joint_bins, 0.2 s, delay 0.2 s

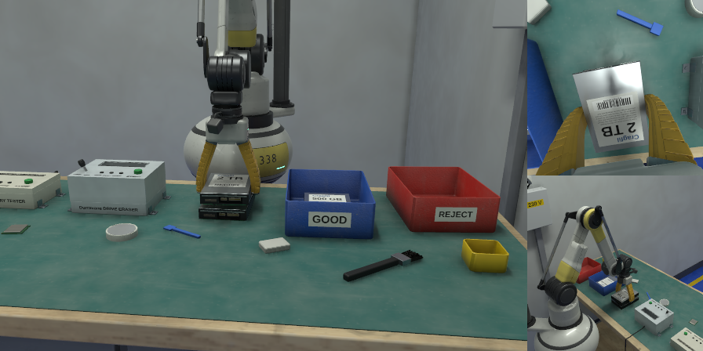R joints 41 34 160 0 90 1, 353 -282 900, -1 0 -100, -67 -75 0, 98. Torso joints 178. Camera 1197 -859 1249, -75 60 -29, 63 78 0

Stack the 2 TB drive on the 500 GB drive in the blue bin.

111 119 111 128 127 147 194 128
